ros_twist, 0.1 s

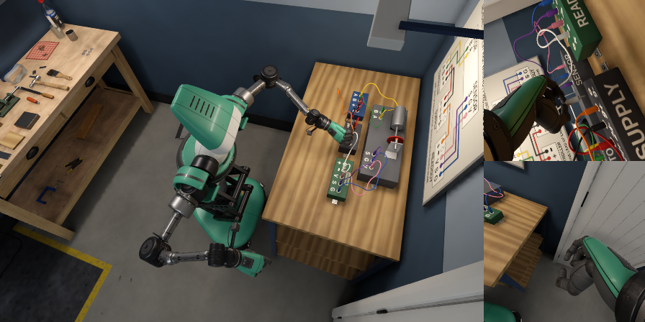R 419 -394 231, 1 35 -94, 100 -8 -2, 9, tips 18 30 106, 18 64 108, 6 44 74, -10 40 66, -21 39 59. L 658 318 119, 80 49 -36, -52 85 0, 0, tips 17 -38 106, 19 -54 108, 7 -45 62, -10 -43 56, -22 -42 51. Base. Camera 557 -587 1347, -26 43 -86, 93 34 -11

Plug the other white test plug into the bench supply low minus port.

right_twist: {linear: {x: 0.000, y: 0.000, z: 0.000}, angular: {x: 0.00, y: 0.00, z: 0.00}}
right_gripper: {position: 0.009}
right_thumb: {thumb_x: 0.000, thumb_y: 0.000, thumb_z: 0.000}
right_index: {index_x: 0.000, index_y: 0.000, index_z: 0.000}
right_middle: {middle_x: 0.000, middle_y: 0.000, middle_z: 0.000}
right_ring: {ring_x: 0.000, ring_y: 0.000, ring_z: 0.000}
right_little: {little_x: 0.000, little_y: 0.000, little_z: 0.000}
left_twist: {linear: {x: 0.037, y: 0.001, z: -0.010}, angular: {x: 0.00, y: 0.00, z: 0.00}}
left_gripper: {position: 0.000}
left_thumb: {thumb_x: 0.000, thumb_y: 0.000, thumb_z: 0.000}
left_index: {index_x: 0.000, index_y: 0.000, index_z: 0.000}
left_middle: {middle_x: 0.000, middle_y: 0.000, middle_z: 0.000}
left_ring: {ring_x: 0.000, ring_y: 0.000, ring_z: 0.000}
left_little: {little_x: 0.000, little_y: 0.000, little_z: 0.000}
cmd_vel: {linear: {x: 0.000, y: 0.000}, angular: {z: 0.00}}
